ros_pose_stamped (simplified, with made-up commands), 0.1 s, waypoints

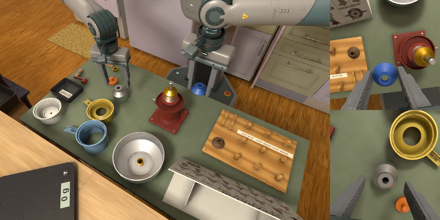R 562 -172 92, 0 0 -100, 35 -94 0, 76. L 532 158 223, 0 1 -100, 1 -100 -1, 50. Base. Camera 970 275 716, -51 -28 -82, -50 87 2
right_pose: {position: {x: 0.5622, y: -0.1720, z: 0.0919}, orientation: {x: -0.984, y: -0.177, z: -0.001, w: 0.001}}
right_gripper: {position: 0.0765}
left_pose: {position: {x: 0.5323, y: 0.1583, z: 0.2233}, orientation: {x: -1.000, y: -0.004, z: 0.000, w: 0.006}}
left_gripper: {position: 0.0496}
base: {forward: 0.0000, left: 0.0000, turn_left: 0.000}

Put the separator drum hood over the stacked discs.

right_pose: {position: {x: 0.5621, y: -0.1718, z: 0.0918}, orientation: {x: -0.984, y: -0.177, z: -0.001, w: 0.001}}
left_pose: {position: {x: 0.5394, y: 0.0759, z: 0.2233}, orientation: {x: -1.000, y: -0.007, z: -0.002, w: -0.001}}
left_gripper: {position: 0.0436}
base: {forward: -0.0001, left: -0.0003, turn_left: 0.000}
